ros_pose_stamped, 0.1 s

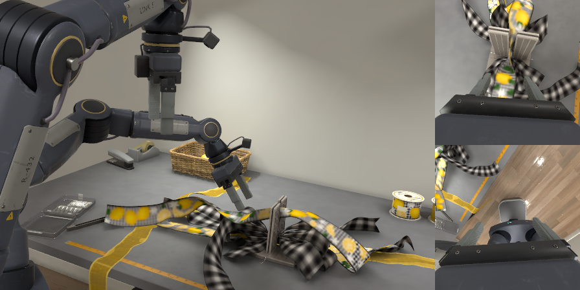R 372 61 444, 0 0 -100, 0 -100 0, 110. L 684 397 130, 46 -27 -85, -59 -81 -6, 73. Camera 212 -756 631, 30 91 -27, 95 -30 5
right_pose: {position: {x: 0.3721, y: 0.0611, z: 0.4443}, orientation: {x: 1.000, y: 0.000, z: -0.001, w: 0.001}}
right_gripper: {position: 0.1100}
left_pose: {position: {x: 0.6839, y: 0.3968, z: 0.1303}, orientation: {x: 0.911, y: -0.306, z: 0.270, w: 0.060}}
left_gripper: {position: 0.0729}

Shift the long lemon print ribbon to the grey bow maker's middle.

right_pose: {position: {x: 0.3724, y: 0.0612, z: 0.4442}, orientation: {x: 1.000, y: 0.000, z: -0.001, w: 0.000}}
left_pose: {position: {x: 0.6845, y: 0.3965, z: 0.1300}, orientation: {x: 0.911, y: -0.306, z: 0.269, w: 0.059}}
